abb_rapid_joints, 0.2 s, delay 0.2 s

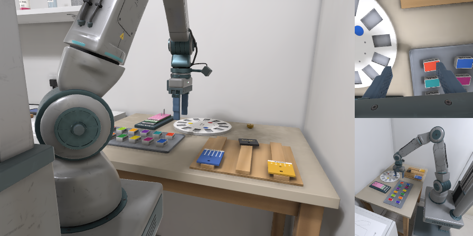R joints 52 21 43 115 -19 51 100, 474 -113 83, 0 0 -100, -99 14 0, 72. Torso joints 404. Base. Camera -296 -246 255, 96 18 -23, 19 -98 1
MoveAbsJ [51.6,20.7,43.4,115.4,-18.6,50.5,100.2], vmax, fine, tool0;
g_MoveTo 72.0;
Set_torso [404.1];
Set_base [0.0,0.0,0.0];

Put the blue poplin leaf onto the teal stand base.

MoveAbsJ [59.1,8.8,35.1,127.6,-7.4,45.6,115.2], vmax, fine, tool0;
